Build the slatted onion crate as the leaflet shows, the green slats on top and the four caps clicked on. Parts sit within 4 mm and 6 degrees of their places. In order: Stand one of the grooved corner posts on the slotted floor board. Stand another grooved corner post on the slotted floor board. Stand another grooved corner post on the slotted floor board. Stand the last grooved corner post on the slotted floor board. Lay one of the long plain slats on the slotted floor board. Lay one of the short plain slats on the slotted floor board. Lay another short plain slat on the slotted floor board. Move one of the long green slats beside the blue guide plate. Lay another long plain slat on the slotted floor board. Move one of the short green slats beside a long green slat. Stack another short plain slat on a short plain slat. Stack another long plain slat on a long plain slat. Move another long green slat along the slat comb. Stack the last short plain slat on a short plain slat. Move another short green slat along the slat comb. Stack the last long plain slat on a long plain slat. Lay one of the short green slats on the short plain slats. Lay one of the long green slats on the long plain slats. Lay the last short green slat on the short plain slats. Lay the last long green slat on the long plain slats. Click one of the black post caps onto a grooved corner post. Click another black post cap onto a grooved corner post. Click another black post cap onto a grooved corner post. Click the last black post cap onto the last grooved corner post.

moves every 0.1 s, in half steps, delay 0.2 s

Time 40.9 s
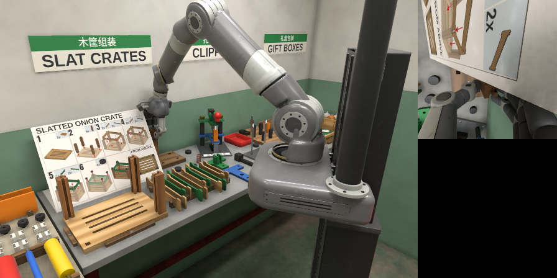C520 R436602558476596516438472573025t500477675i530521677m500525678r470521677e497485474

hold
Rm500487497
Ri500498500r500498500
hold
Rm500486497
R500502500
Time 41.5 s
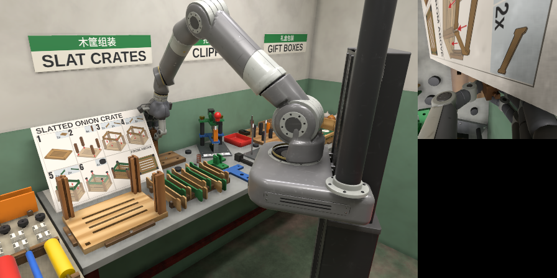C520 R436603557476596517438472573023t500479674i530514676m500526679r470514676e497485474

hold
R500500500t500510498i500499500m500485496r500499500
R500488500
R500474500
R502462498t500511496i500499500m500484495r500499500
R510456491
R531462471
R553466450
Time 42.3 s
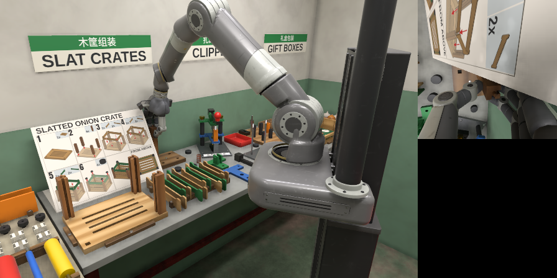C520 R437597557476596517438472573023t500480675i530513676m500526679r470513676e500481472

R569464428
R573464413
R560470396i500499500m500483495r500499500
R539478387
R514488379
